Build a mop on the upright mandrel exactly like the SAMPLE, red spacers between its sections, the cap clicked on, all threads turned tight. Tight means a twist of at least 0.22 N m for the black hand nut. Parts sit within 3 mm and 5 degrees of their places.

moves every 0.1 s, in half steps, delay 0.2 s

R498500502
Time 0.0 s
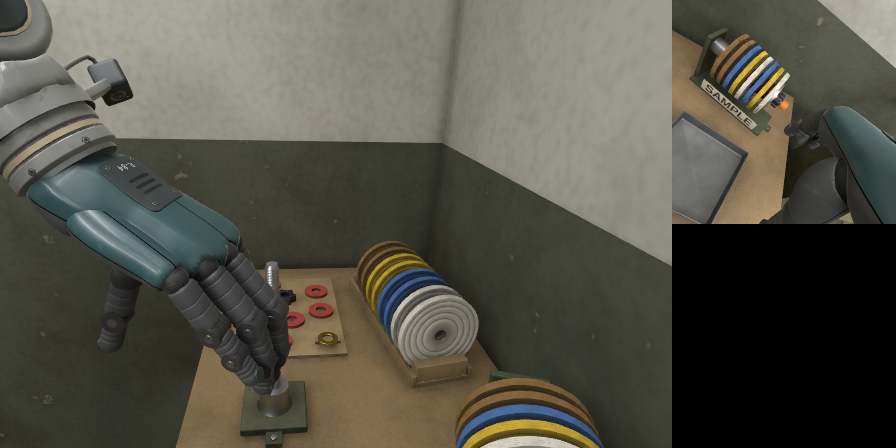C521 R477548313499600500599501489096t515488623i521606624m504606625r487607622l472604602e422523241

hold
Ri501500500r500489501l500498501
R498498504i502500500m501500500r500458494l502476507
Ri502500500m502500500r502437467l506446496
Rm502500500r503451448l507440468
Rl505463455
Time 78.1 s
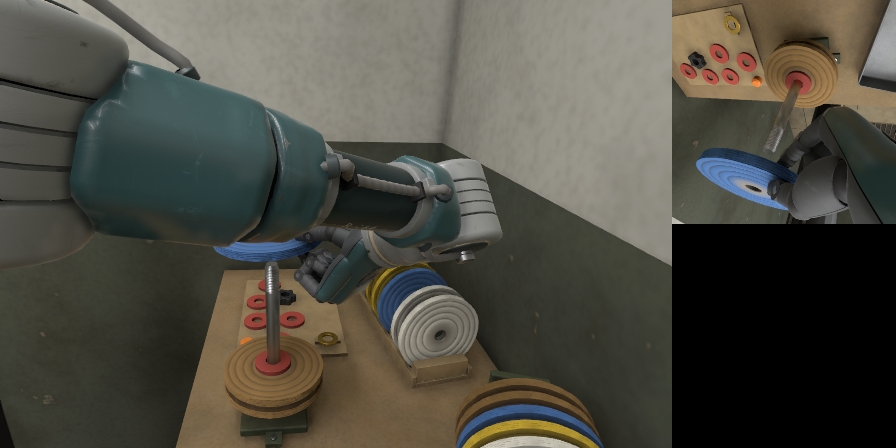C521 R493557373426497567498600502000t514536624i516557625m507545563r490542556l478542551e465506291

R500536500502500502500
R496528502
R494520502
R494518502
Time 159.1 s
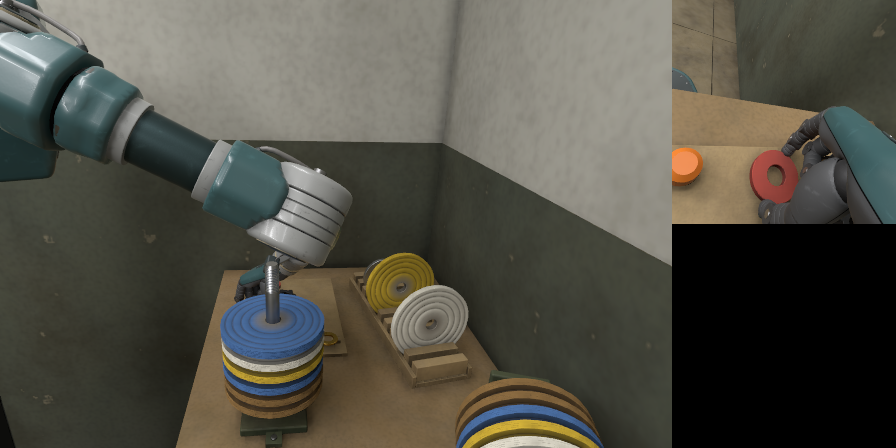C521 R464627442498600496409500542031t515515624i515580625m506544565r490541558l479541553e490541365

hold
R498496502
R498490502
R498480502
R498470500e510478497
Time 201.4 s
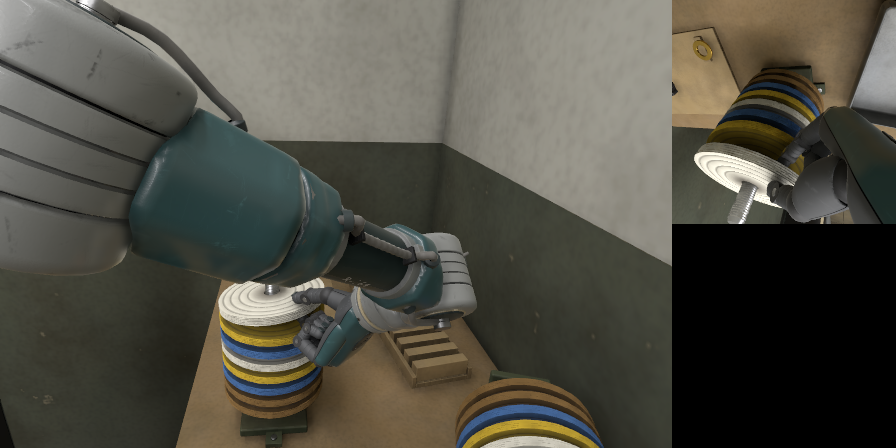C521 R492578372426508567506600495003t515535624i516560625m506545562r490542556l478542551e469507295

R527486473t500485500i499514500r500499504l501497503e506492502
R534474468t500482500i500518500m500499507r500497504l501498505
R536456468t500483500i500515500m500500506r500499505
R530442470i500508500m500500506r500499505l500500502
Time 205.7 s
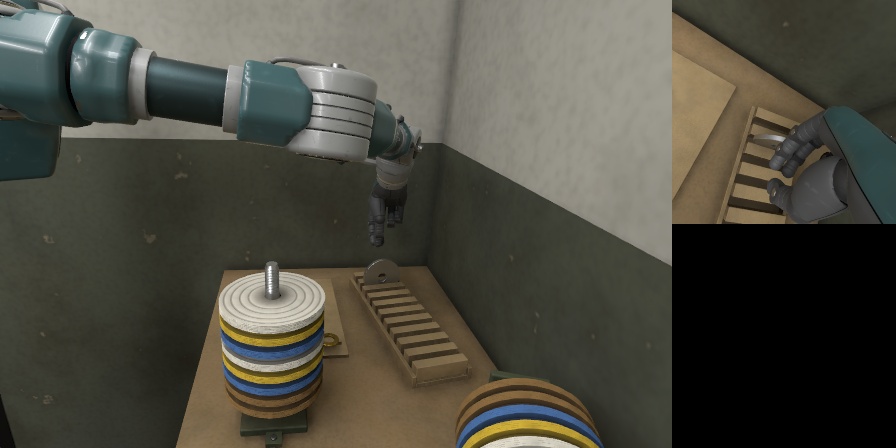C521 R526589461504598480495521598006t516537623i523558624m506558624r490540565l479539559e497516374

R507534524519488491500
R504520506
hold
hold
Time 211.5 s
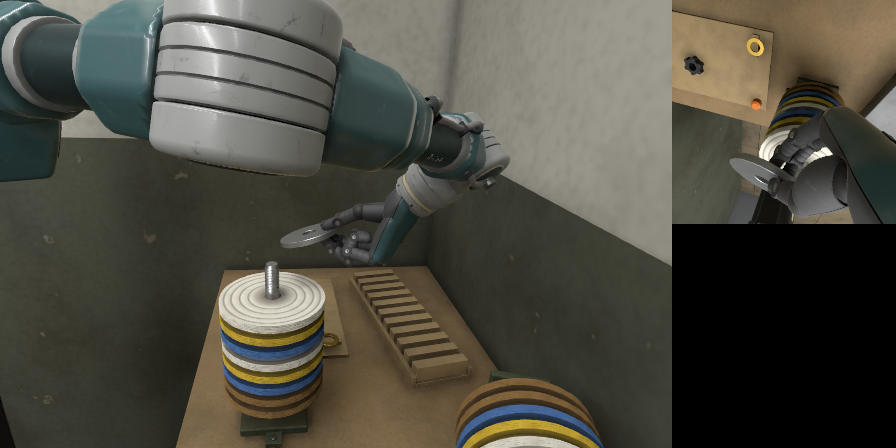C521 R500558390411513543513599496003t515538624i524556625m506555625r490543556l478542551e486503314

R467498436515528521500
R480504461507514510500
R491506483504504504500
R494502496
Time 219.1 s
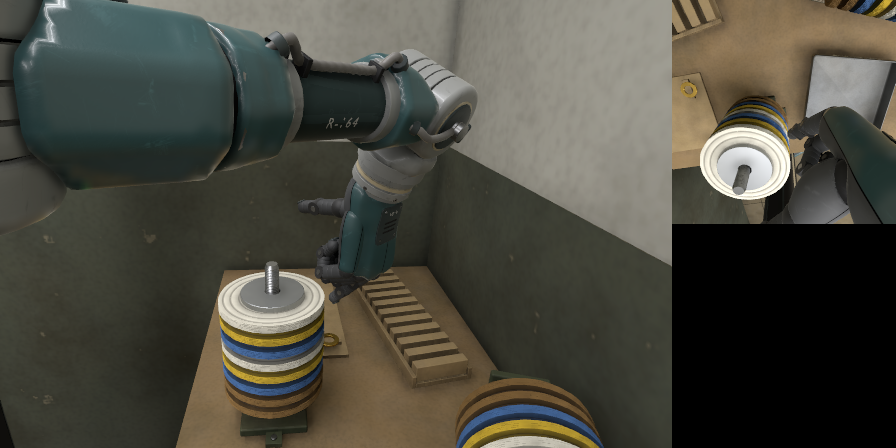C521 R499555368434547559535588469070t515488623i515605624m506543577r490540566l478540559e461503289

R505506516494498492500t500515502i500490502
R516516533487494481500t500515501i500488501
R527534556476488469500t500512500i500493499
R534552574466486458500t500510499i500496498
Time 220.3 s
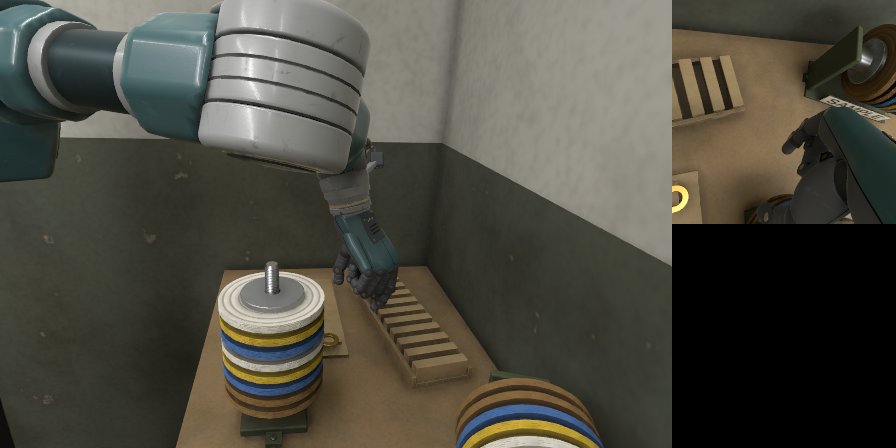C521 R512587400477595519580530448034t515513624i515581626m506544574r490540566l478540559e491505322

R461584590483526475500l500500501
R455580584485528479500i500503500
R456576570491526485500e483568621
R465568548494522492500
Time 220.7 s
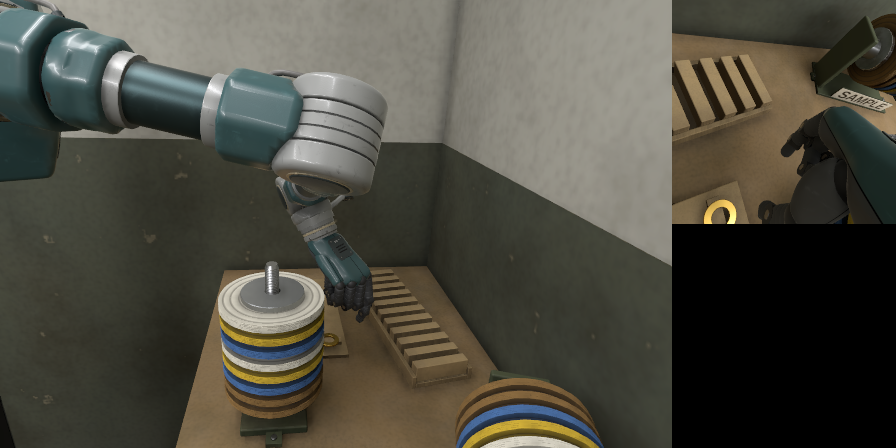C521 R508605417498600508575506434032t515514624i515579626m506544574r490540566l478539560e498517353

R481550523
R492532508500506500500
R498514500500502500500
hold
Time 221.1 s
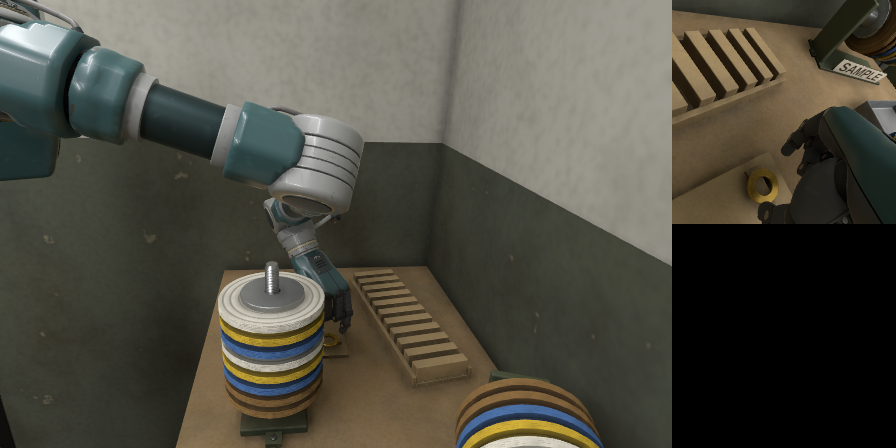C521 R502617426504600503567500425033t515514624i515580625m506544574r490540566l479539560e495529372

R498498502
hold
hold
R496508502
R494520504
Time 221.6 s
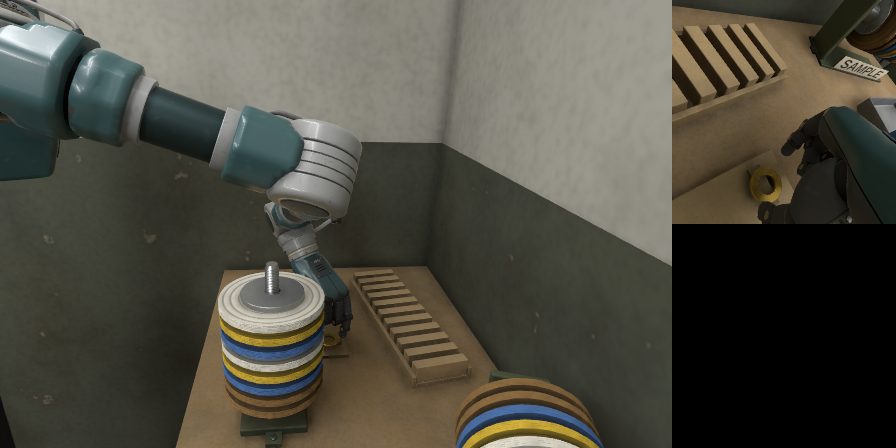C521 R502619426504600503566500425033t515514624i515580625m506544574r490540566l479539560e494531372

R492528504
R494526502
R496520500
R498516502
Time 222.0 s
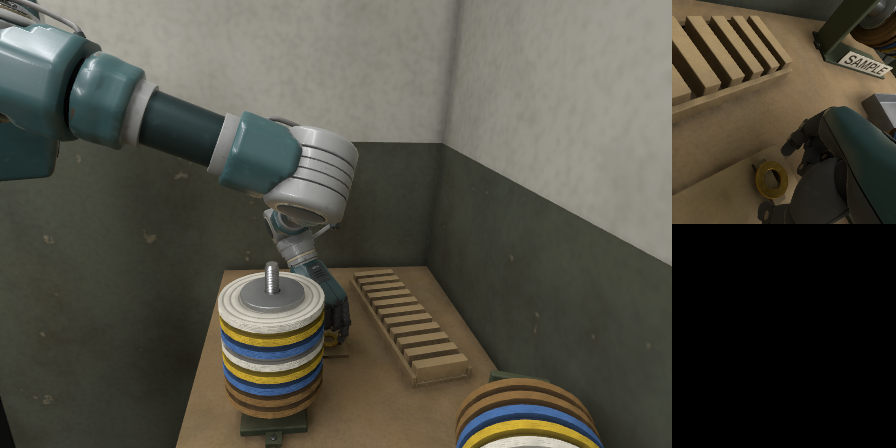C521 R502622426504600503566500425033t515514624i515580625m506544574r490540566l479539560e493533374

R498512502
R496508502
R498504500
hold
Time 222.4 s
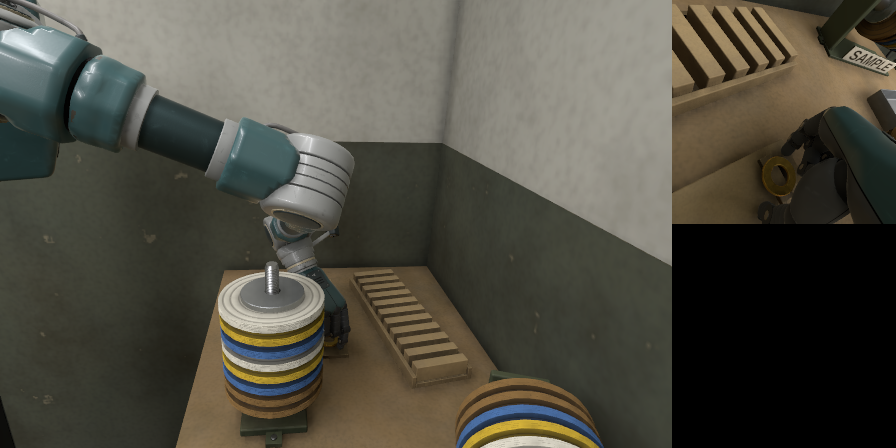C521 R501626426504600503566500425033t515514624i515580625m506544574r490540566l479539560e492535374

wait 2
Rt500505500i500496500
Rt500506500i500495500
Ri500495500
Rt500504500i500495500
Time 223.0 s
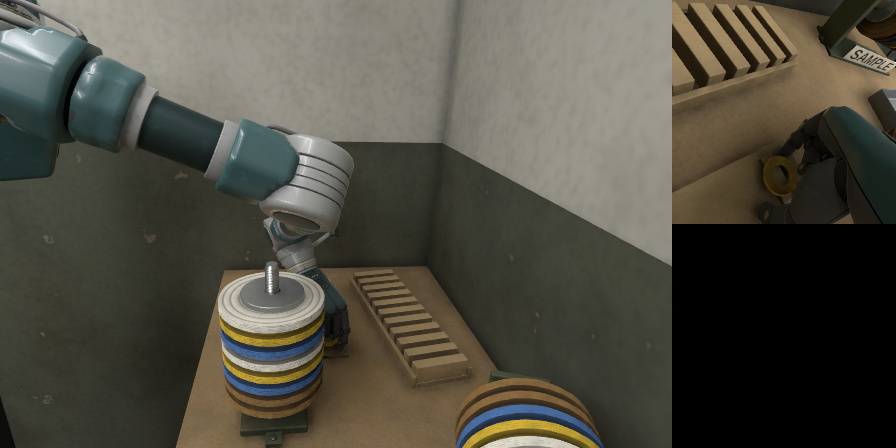C521 R501627426504600503566500425032t515515624i515580626m506544574r490540566l479539560e492536374

Rt500504500i500495500
Rt500504500i500495500
Rt500501500i500499500
Rt500504499i500495499r500500499l500500499
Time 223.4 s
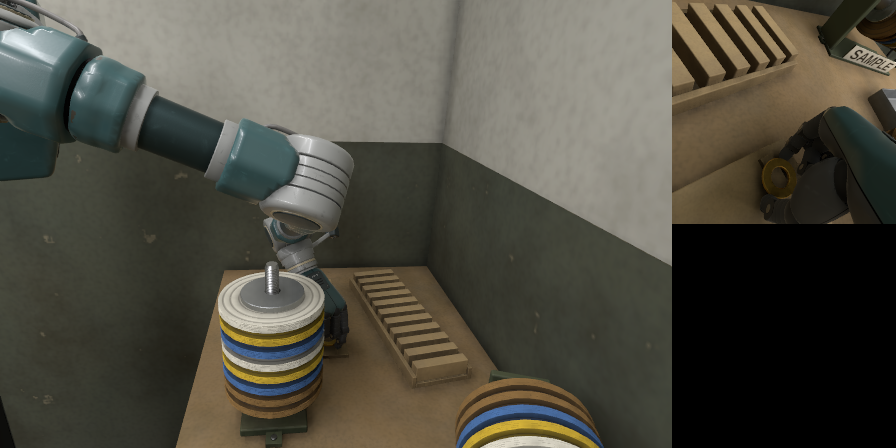C521 R501627426504600503566500425022t515521625i515573626m506544574r490540566l479539560e492536374

Rt501508498i501491498m500500497r500500497l500500498
Rt500511497i501488497l501500497
Rm500500497r500500497
Rt500511498i501489498m500500497r500500497l501501497
Rt501511498m500500497r500500497
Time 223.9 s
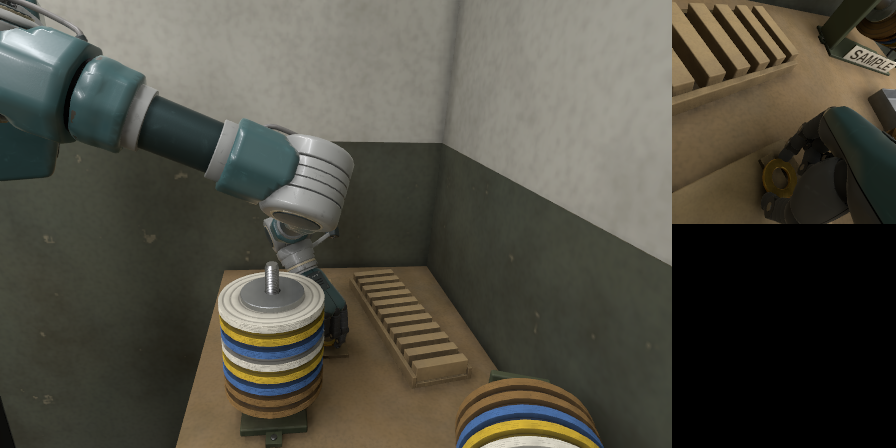C521 R501627426504600503566500425020t515523624i515571625m506544572r490540564l479539558e492536374

Rm500500497r500500497l500500498
Rm500500497r500500497l500500498
hold
R496494500m500500497r500501497l500501498
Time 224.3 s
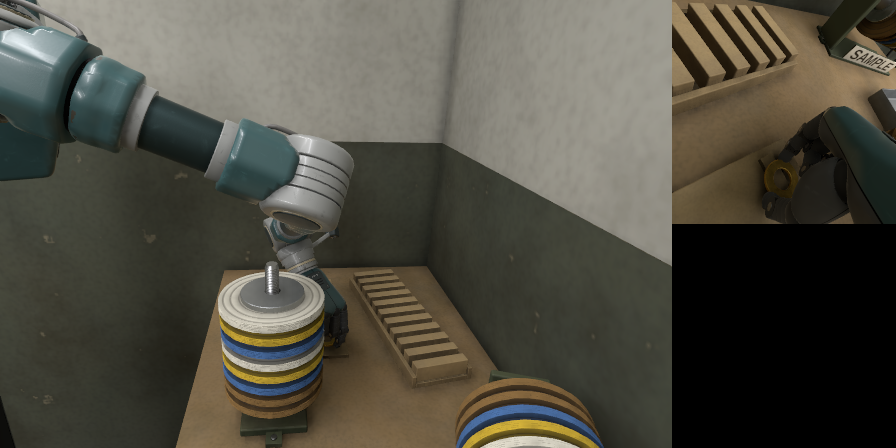C521 R501627426504600503566500425019t515523624i515571625m506544568r490540561l479540555e492536374

R496488500
R498476500e508482498
R498466502m500501498r500501499l500501499
R500454502502494500500
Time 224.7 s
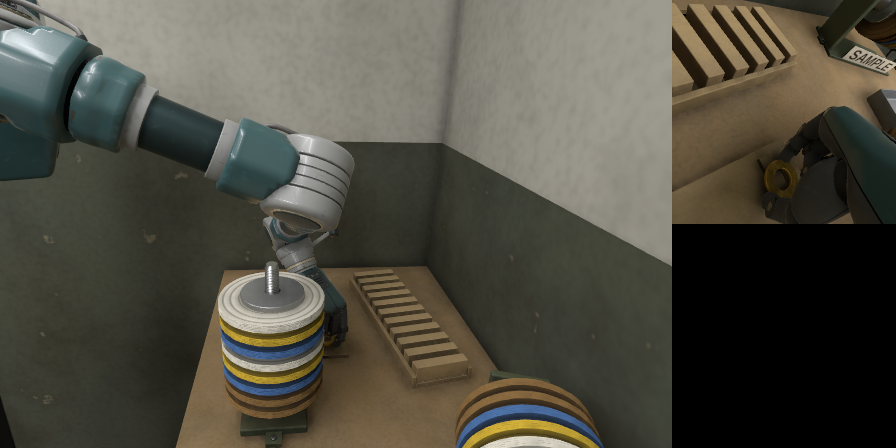C521 R501626426504600503566500425019t515523624i515571625m506544565r490541557l479541552e492535374

R502446500502486504500
R514424499503464510500r499502499
R524402499505438516500e528414433
R528394500505418520500e525400415
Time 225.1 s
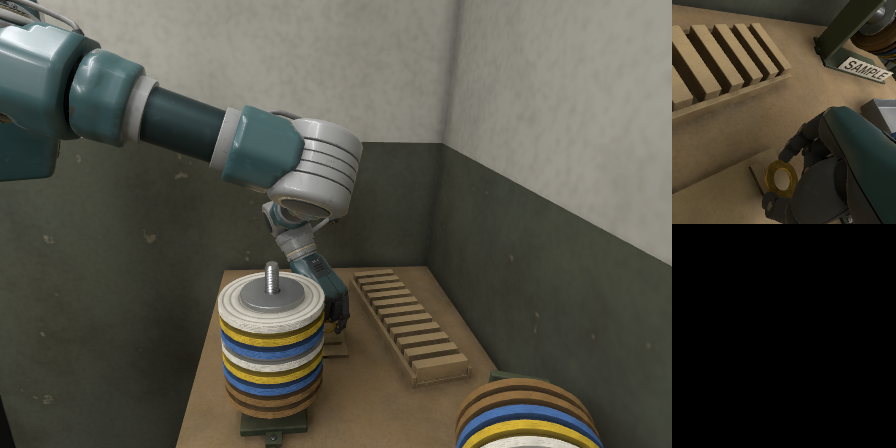C521 R502617426503600505569501428020t515523624i515571625m506545563r490541556l478542551e495530371

R524400497503410522500e513408411
R520408499499406522500e503424410
R516410497497404520500e496430420
R504414494497402518500
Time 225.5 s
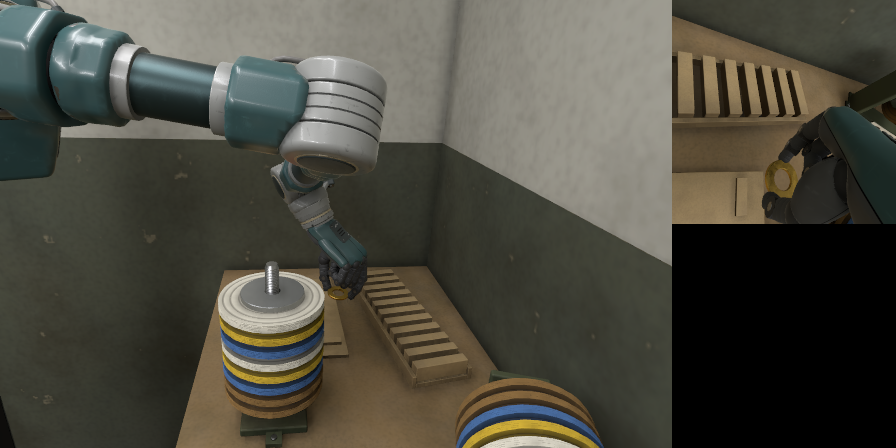C521 R506600426490599506592512463019t515523624i515570625m506545563r490543556l478542551e499512356

R493414490499402514500
R477416483501402512500e480456427
R463420474505402510500e474462420
R452426465508402508500
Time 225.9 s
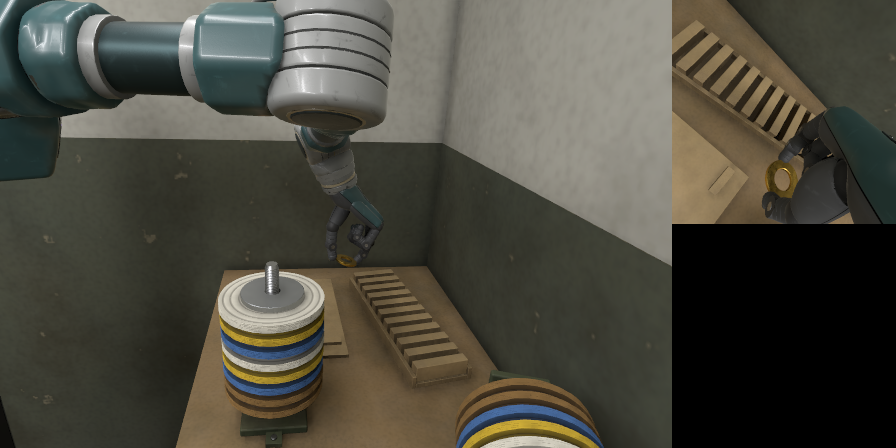C521 R508580424476597490590526534019t515523624i515570625m506545563r490543556l478542551e497500340

R444434459512402505500
R440446453514404505500
R443456449516406503500
R447464445516406503500
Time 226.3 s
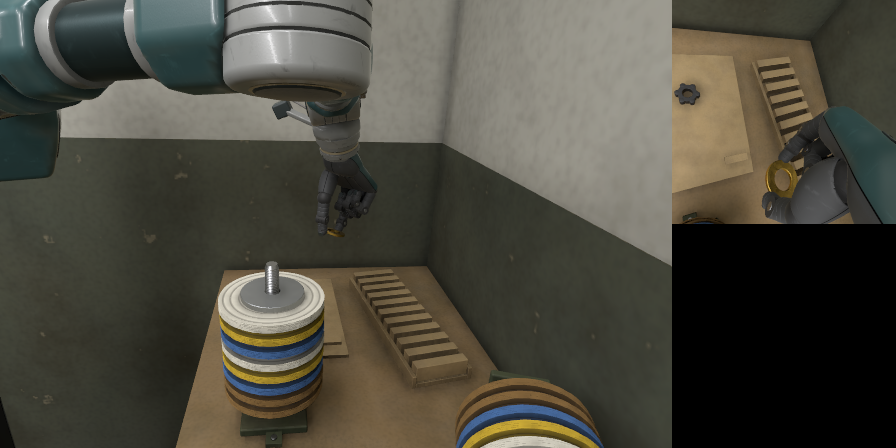C521 R500565417482596481548526584019t515523624i515570625m506545563r490543556l478542551e492494325

R451472443516404503500
R455478441516404503500e472514458
R457484438516404505500e476512465
R458488434516406505500e478510469
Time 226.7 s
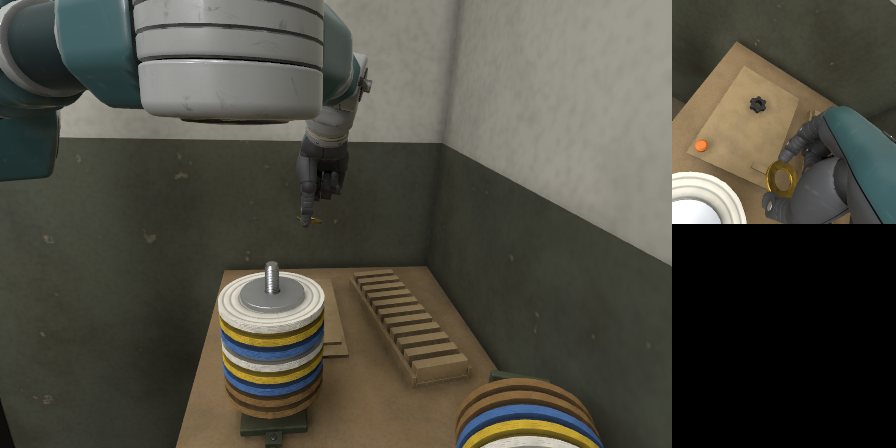C521 R490557407493598484486515598019t515523624i515570625m506545563r490543556l478542551e484497312

R460492430516410507500e481512477
R467496440512432507500e483510479
R474502457506460506500e487510485
R483504475500482504500e491502489
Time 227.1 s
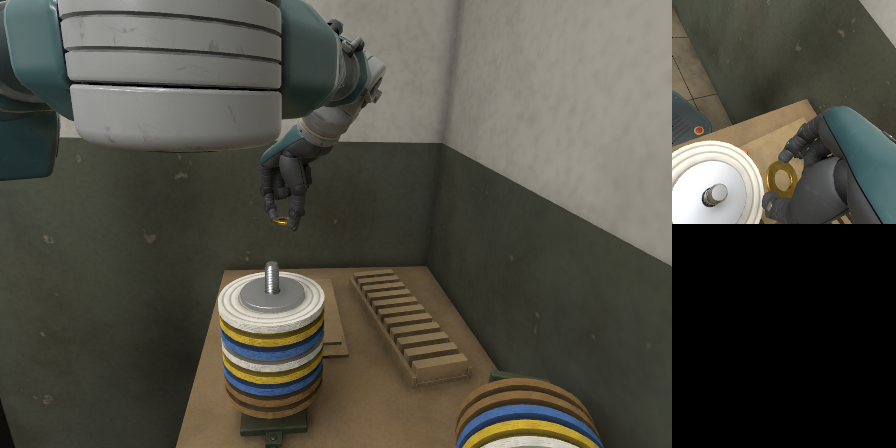C521 R483554394499600494430504571019t515523624i515570625m506545563r490543556l478542551e480499305

hold
hold
hold
hold
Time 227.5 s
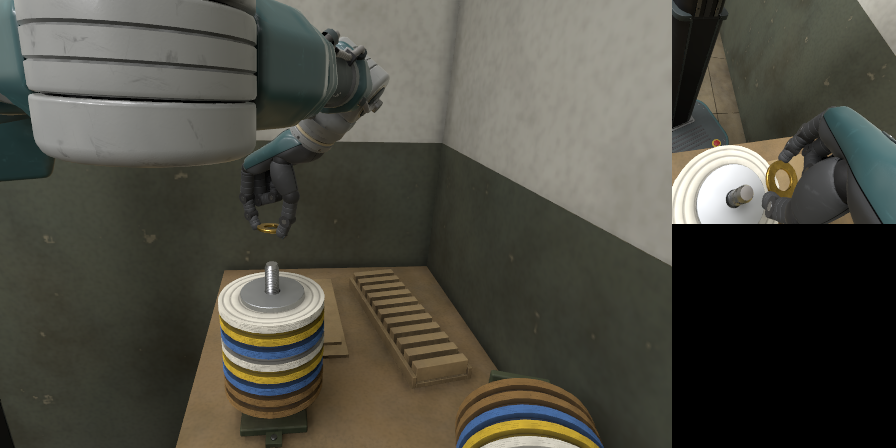C521 R480554388497600497418500557019t515523624i515570625m506545563r490543556l478542551e478500303

hold
R496502500
hold
hold
hold
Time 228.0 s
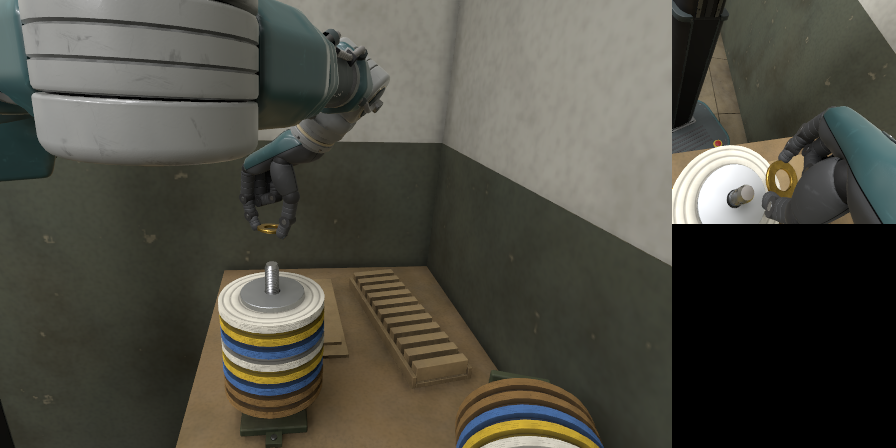C521 R480555388497600496418500557019t515523624i515570625m506545563r490543556l478542551e478500303

R499508486
R502520472
R500532466
R499536476
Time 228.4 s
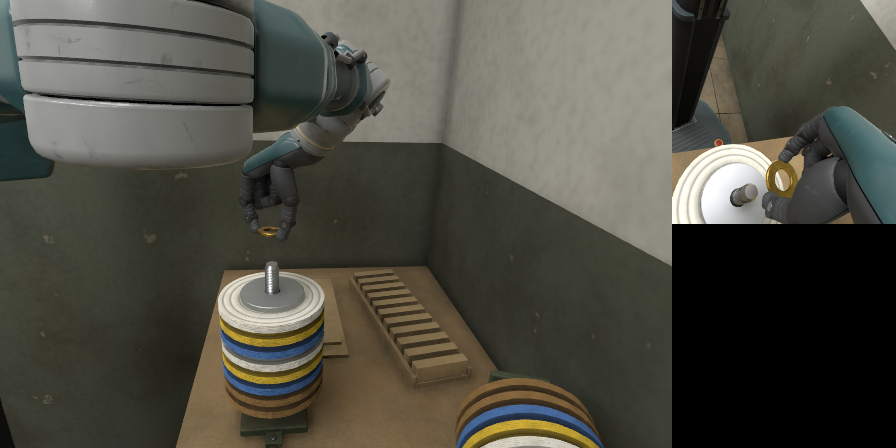C521 R480556387497600496418500557019t515523624i515570625m506545563r490543556l478542551e477500302

R499532490
R498524502
R496520506
R496520506
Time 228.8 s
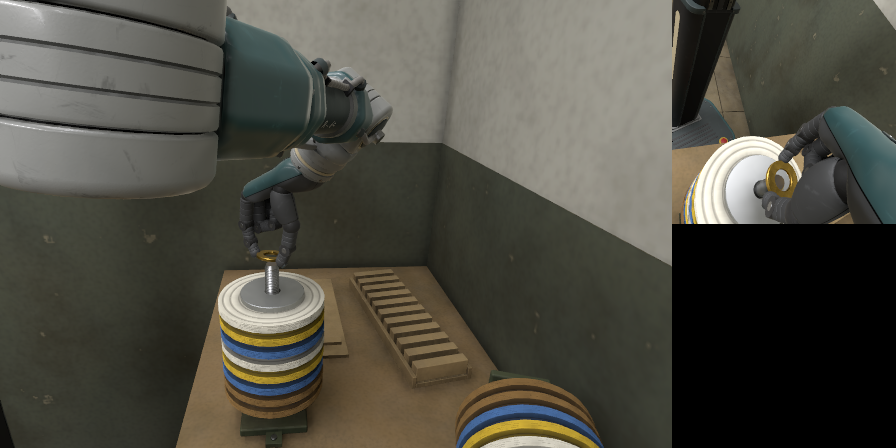C521 R480562382497600496418500557019t515523624i515570625m506545563r490543556l478542551e474502299

R496520504
R498522502498500500500
R498524502496500502500
R498526502496500504500
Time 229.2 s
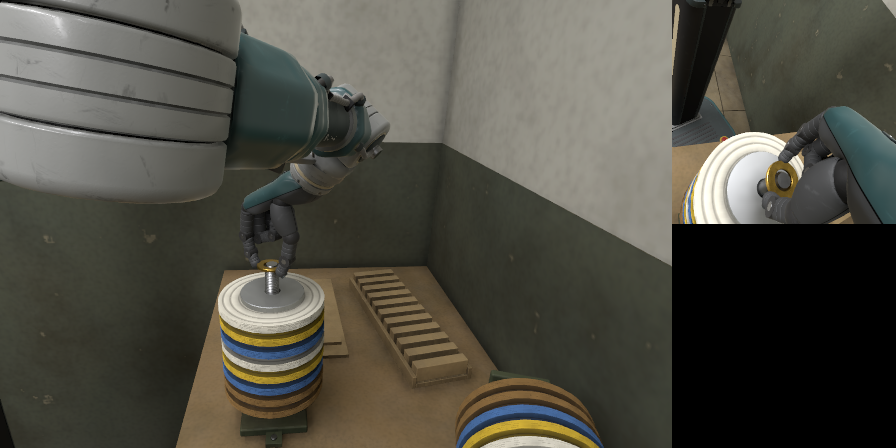C521 R480567383497600496418500557019t515523624i515570625m506545563r490543556l478542551e475503300

R498524502496500504500
R498520502496500504500
R498516502496500502500
R498510502
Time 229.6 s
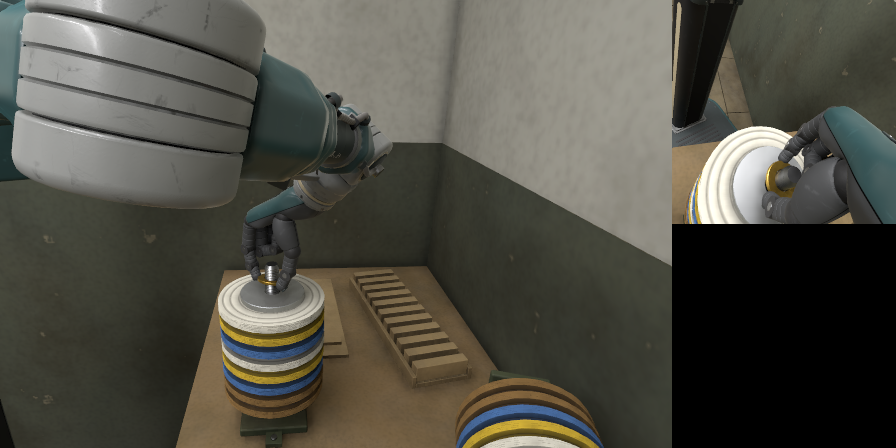C521 R480572383495600493418500557019t515523624i515570625m506545563r490543556l478542551e477504302

hold
hold
Rt501508499i501493499
Rt500503500i500497500
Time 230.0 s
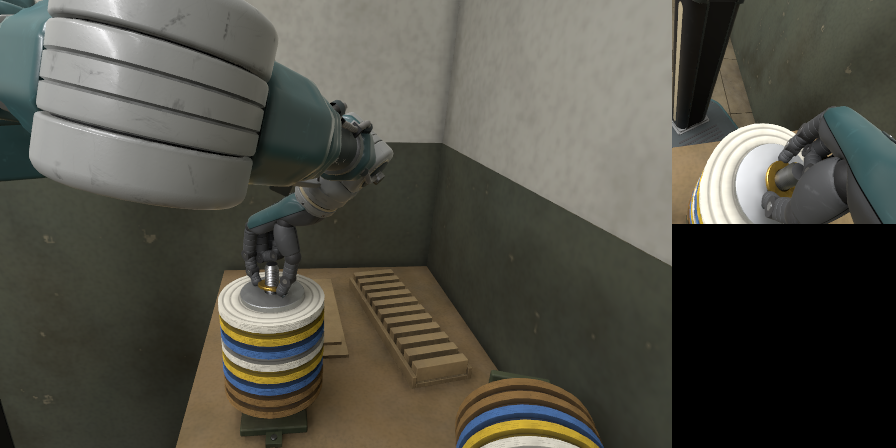C521 R480574383494599491418500557019t515523624i515570625m506545562r490543556l478542551e478505304

R498496500t500499500i500501500
R498494502t500499500
R500488506t500498500i500502500
R503480512t500498500i500502500
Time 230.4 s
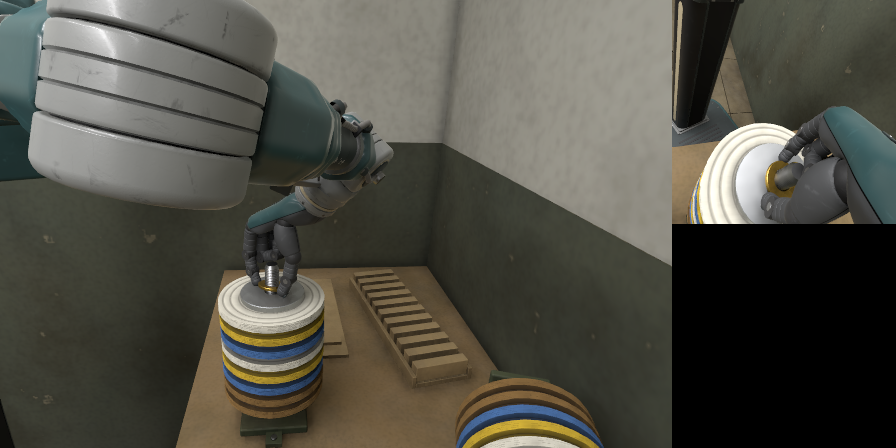C521 R481574383494599491418500557021t515522624i515572625m506545563r490543556l478542551e478505303

R511468523t500494500i500506500m500499502r500499502l500499501
R518462533t500492500i500509500m500499506r500498504l501498503
R521464553r500497505l501497504
R518476571498498500500t500496500m500500506r500499506l501499505
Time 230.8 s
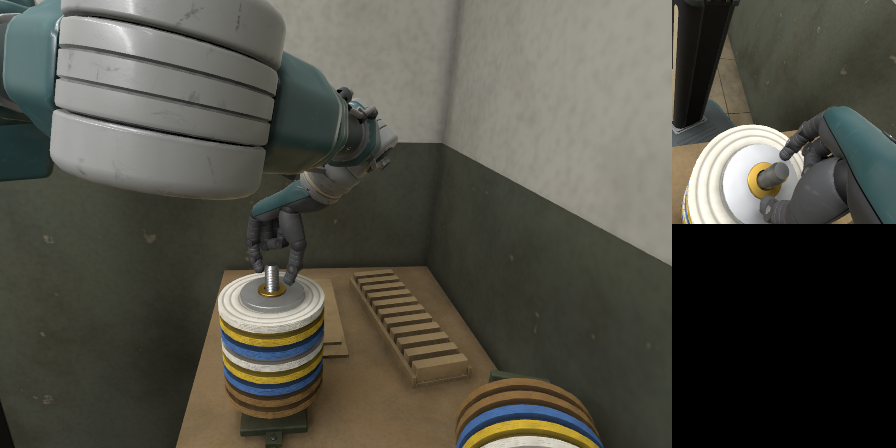C521 R482569386494599491418500557027t515518624i515576625m506544564r490542557l478541552e480504305

R509502593498498498500m500500506
R500528608500498496500r500500504l500500503e555498595
R492550612502498496500m500500503r500500502e549504601
R488562606r500500502l500500502
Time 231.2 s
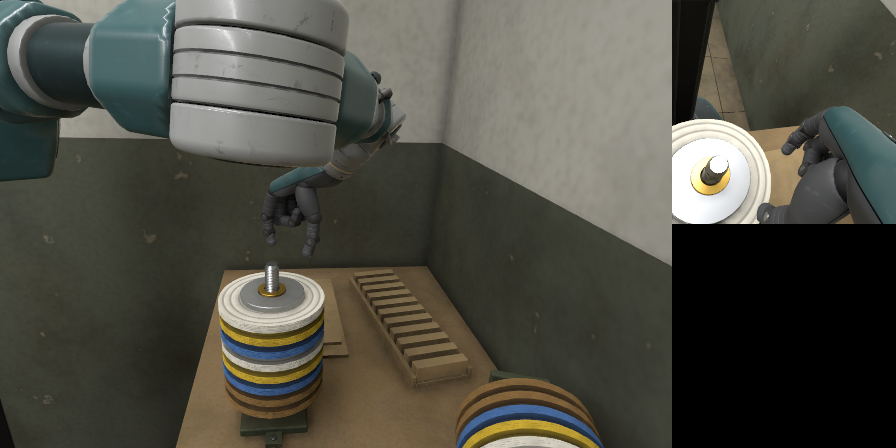C521 R486567401494599490417501556035t515512624i515582625m506544572r490541563l479539557e488503317

R485574597502500498500
R485580593504500498500
R483584591506500496500e515544591
R481584591506500496500
